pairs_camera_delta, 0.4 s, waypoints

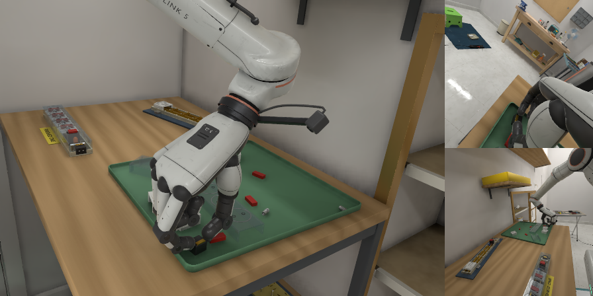R -39 144 559, -8 92 39, -76 20 -62, 5, tips 24 47 155, 25 85 157, 9 62 104, -14 57 92, -30 56 84. Camera 365, 8 -92 -38

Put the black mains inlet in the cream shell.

position x=+0 y=-3 z=-1 grip=-5 thumb thumb_x=+2 thumb_y=+15 thumb_z=-6 index index_x=+3 index_y=-12 index_z=-7 middle middle_x=+0 middle_y=+0 middle_z=-7 ring ring_x=+0 ring_y=+0 ring_z=-7 little little_x=+1 little_y=+1 little_z=-6
